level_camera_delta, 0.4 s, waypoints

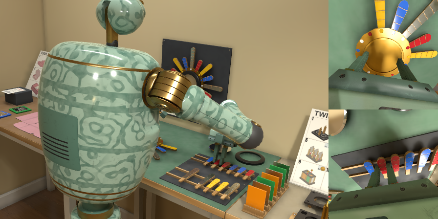R 250 642 1311, -16 97 -20, 80 1 -60, 19. L -51 639 1508, 0 100 0, -67 0 -74, 81. Base. Camera 667, 1 31 95, 100 -5 0

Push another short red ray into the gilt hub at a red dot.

R495482505500505500482 L500500500500501500507 B500500500
